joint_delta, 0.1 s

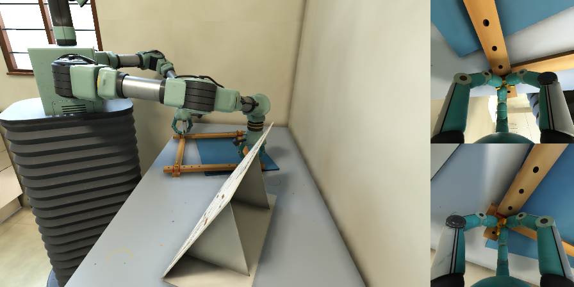R joints 85 35 -103 61 -112 88 111, 615 -313 38, 0 1 -100, 36 93 1, 13, tips 0 -18 133, 13 7 133, -9 6 132. L joints 92 26 -115 105 -117 79 -39, 459 110 29, -1 1 -100, -10 -99 -1, 10, tips 0 15 131, 8 -5 130, -12 -7 132. Torso joints 381. Base. Camera 131 -1026 500, 38 83 -41, 91 -40 1

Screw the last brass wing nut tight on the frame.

R485503533500467520873487t500507496i491491492m503494497 L499501500500500500502490t500493496i491496496m511514488 B500500500
